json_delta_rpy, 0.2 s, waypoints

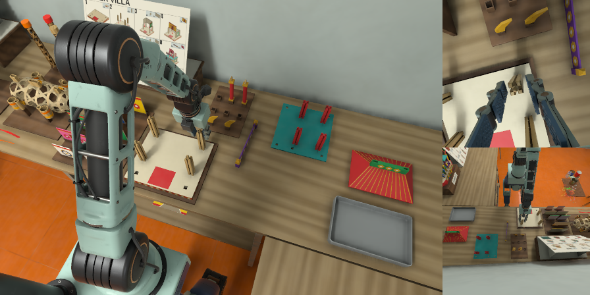R 509 27 907, 21 0 -98, -1 -100 0, 36. Base. Camera -15 -245 1745, 50 19 -85, 31 -95 -3

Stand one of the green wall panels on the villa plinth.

{"arm": {"position": {"x": 0.0, "y": 0.0, "z": 9.0}}, "base": {"forward": -0.1, "left": 0.0, "turn_left": 0.0}}
